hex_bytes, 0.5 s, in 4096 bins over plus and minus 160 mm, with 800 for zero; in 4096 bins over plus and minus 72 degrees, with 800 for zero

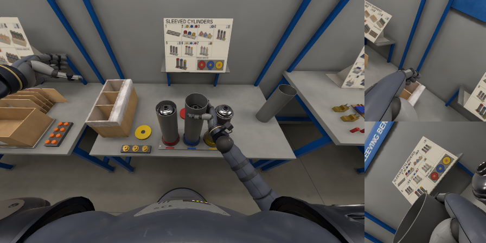R 63 447 401, -86 -5 50, 50 -1 86, 96, tips 7 -7 123, 18 112 119, 2 110 123, -14 111 120, -29 110 98. L -364 232 377, 62 50 61, 71 0 -71, 96, tips 15 28 114, 21 -121 114, 4 -122 115, -12 -123 112, -29 -118 91. Base. Head 0 55. Camera 1506, 0 82 57, 100 0 0

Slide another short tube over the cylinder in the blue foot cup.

5D77FD7EB800800800165800800800800800800800800800800800800800800800800800800800800800000800800800800800800800800800800800800800800800800800800800800
